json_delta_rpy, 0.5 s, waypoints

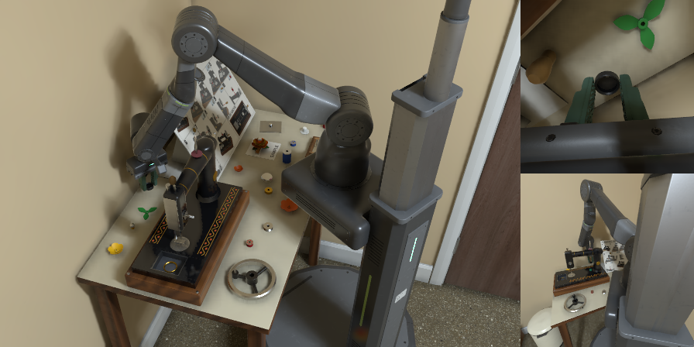R 481 377 59, 14 1 -99, -3 100 0, 27. Base. Camera -706 918 1231, 58 -47 -67, -64 -77 0

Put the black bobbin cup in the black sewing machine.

{"arm": {"position": {"x": -87.8, "y": 70.7, "z": 53.4}, "rotation": {"roll": -1.9, "pitch": 1.0, "yaw": -17.3}, "grip": 0.20}}
